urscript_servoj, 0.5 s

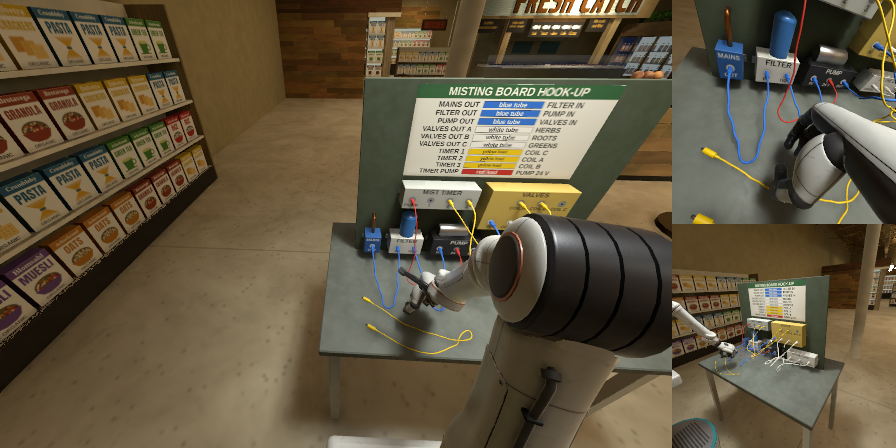R joints 16 13 133 -70 -6 96, 570 -77 851, 7 30 -95, 85 -52 -9, 16, tips 24 40 155, 24 92 156, 9 61 105, -14 57 94, -30 55 85. Torso joints 502. Base. Camera 28 160 1584, 81 3 -59, 4 -100 0
servoj([0.2722, 0.2348, 2.3235, -1.2249, -0.1013, 1.6842])
rq_move(226)
set_thumb([0.024, 0.040, 0.155])
set_index([0.024, 0.092, 0.156])
set_middle([0.009, 0.061, 0.105])
set_ring([-0.014, 0.057, 0.094])
set_little([-0.030, 0.055, 0.085])
set_torso([0.502])
set_base([0.000, 0.000, 0.0000])

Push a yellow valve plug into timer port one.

servoj([0.1990, 0.3634, 2.2787, -1.0399, -0.4138, 1.4364])
rq_move(225)
set_index([0.024, 0.093, 0.156])
set_middle([0.009, 0.062, 0.106])
set_base([0.000, 0.000, -0.0001])
